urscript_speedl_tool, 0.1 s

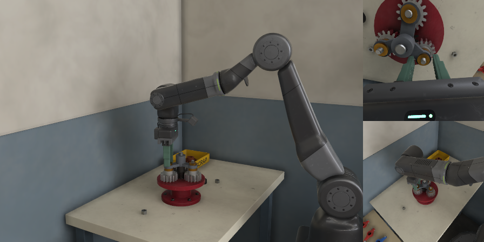R -46 402 1218, 0 100 0, -18 0 -98, 36. Base. Camera 1347, 0 21 98, 100 1 0

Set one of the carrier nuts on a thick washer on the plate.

speedl(in_tool([-0.001, -0.001, -0.060, 0.00, 0.00, 0.00]), a=5)
rq_move(171)
set_base([0.000, 0.000, 0.00])
